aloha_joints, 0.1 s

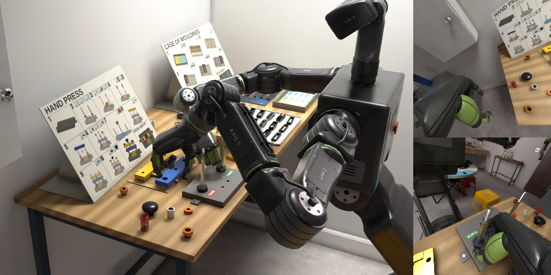R joints 81 8 -91 62 127 -91 -62, 403 16 47, -36 -23 -91, -55 84 0, 24, tips 14 20 124, 15 73 126, 7 44 74, -10 41 66, -22 40 59. L joints 123 98 -90 130 79 -94 48, 343 420 230, 0 -1 -100, -94 -34 0, 26, tips 15 -18 124, 15 -75 125, 6 -43 74, -10 -40 66, -22 -39 60. Torso joints 340. Base. Camera -176 1340 828, 39 -81 -43, -90 -44 2
[2.146, 1.706, -1.569, 2.264, 1.380, -1.644, 0.844, 0.27, 0.015, -0.018, 0.124, 0.015, -0.075, 0.125, 0.006, -0.043, 0.074, -0.010, -0.040, 0.066, -0.022, -0.039, 0.060, 1.421, 0.148, -1.589, 1.088, 2.215, -1.593, -1.088, 0.25, 0.014, 0.020, 0.124, 0.015, 0.073, 0.126, 0.007, 0.044, 0.074, -0.010, 0.041, 0.066, -0.022, 0.040, 0.059, 0.340, 0.000, 0.000, 0.000]

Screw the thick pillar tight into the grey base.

[2.147, 1.706, -1.569, 2.266, 1.380, -1.643, 0.846, 0.27, 0.015, -0.018, 0.125, 0.015, -0.076, 0.125, 0.006, -0.043, 0.075, -0.010, -0.040, 0.066, -0.022, -0.039, 0.060, 1.445, -0.072, -1.645, 0.867, 2.141, -1.884, -1.472, 0.25, 0.015, 0.019, 0.124, 0.015, 0.074, 0.126, 0.007, 0.044, 0.074, -0.010, 0.041, 0.065, -0.021, 0.040, 0.059, 0.341, 0.000, 0.000, 0.000]
